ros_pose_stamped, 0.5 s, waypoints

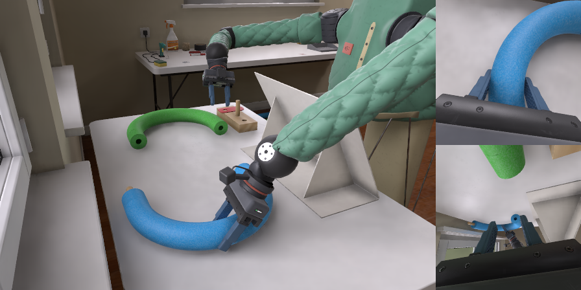R 676 -17 139, 15 71 -69, -99 7 -14, 44. L 840 527 26, 57 1 -82, 0 -100 -1, 57. Base. Camera 1001 1052 497, -26 -87 -43, -96 28 0
right_pose: {position: {x: 0.6761, y: -0.0171, z: 0.1394}, orientation: {x: -0.647, y: 0.651, z: 0.219, w: 0.330}}
right_gripper: {position: 0.0444}
left_pose: {position: {x: 0.8400, y: 0.5272, z: 0.0257}, orientation: {x: -0.955, y: 0.002, z: -0.298, w: 0.004}}
left_gripper: {position: 0.0571}
base: {forward: 0.0000, left: 0.0000, turn_left: 0.000}

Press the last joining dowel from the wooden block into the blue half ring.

right_pose: {position: {x: 0.5570, y: -0.1774, z: 0.1204}, orientation: {x: -0.598, y: 0.701, z: 0.252, w: 0.297}}
left_pose: {position: {x: 0.8404, y: 0.5269, z: 0.0254}, orientation: {x: -0.954, y: 0.001, z: -0.298, w: 0.003}}
left_gripper: {position: 0.0474}
